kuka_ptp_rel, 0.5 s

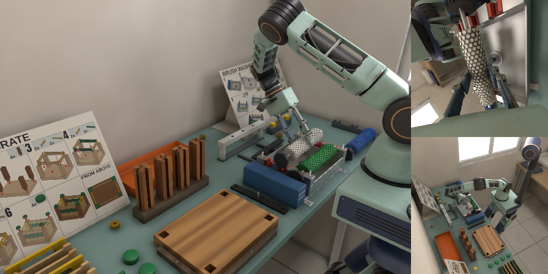R joints -15 57 -47 96 20 78 50, 351 -167 116, -64 -1 -77, 77 0 -64, 47. Torso joints 385. Base. Camera -110 820 654, 61 -66 -45, -73 -68 0

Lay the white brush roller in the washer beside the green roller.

PTP_REL {A1 0.62, A2 3.37, A3 0.63, A4 -0.58, A5 2.34, A6 -1.54, A7 -0.34}
GRIP(37.6)
SET_torso({t1 1.3})
